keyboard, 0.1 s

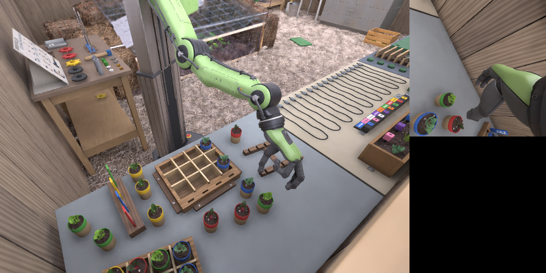R 188 482 339, -26 91 -33, 78 0 -62, 68, tips 15 5 125, 24 88 125, 7 89 125, -10 40 66. Base. Camera 1485, -1 69 72, 100 2 0

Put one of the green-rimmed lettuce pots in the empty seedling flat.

> f2
